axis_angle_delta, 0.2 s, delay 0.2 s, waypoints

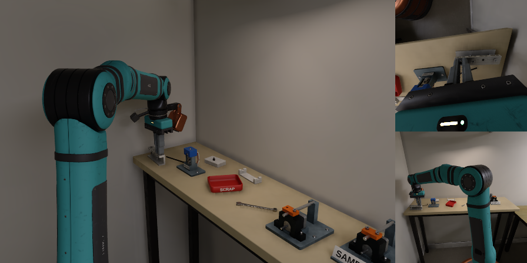R 713 -18 55, 0 0 -100, 68 73 0, 7. Camera -504 -324 526, 94 13 -31, 13 -99 -1

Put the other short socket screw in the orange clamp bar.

position: -2.8 -3.2 4.4; rotation: -0.47 -0.59 0.65 11.6; gripper: 0.0
